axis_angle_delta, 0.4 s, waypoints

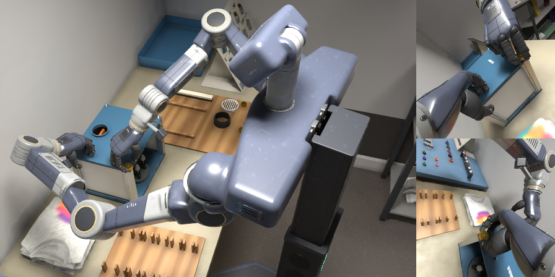R 460 60 1012, -1 0 -100, 52 86 0, 13, tips 11 33 123, 25 61 125, 4 61 124, -10 41 58, -21 41 52. L 601 104 1005, 0 -22 -98, 7 97 -22, 34, tips 15 -22 124, 22 -72 125, 5 -71 125, -12 -72 121, -27 -73 109. Base. Camera -188 720 2055, 34 -61 -72, -87 -48 0

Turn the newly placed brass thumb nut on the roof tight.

right position: 0.3 0.2 0.1; rotation: -0.01 -0.01 -1.00 18.1; gripper: 0.1; thumb: 0.8 2.0 -0.8; index: -0.4 -1.1 -0.4; middle: 0.1 -0.9 -0.4; ring: -0.1 0.1 -0.1; little: 0.0 0.0 -0.1
left position: -0.1 0.2 -0.8; rotation: 0.89 0.44 -0.10 1.0; gripper: 3.5; thumb: 0.0 0.0 0.0; index: -0.1 0.1 0.0; middle: 0.0 -0.1 0.2; little: 0.0 0.0 0.0
base: 0.0 0.0 0.0
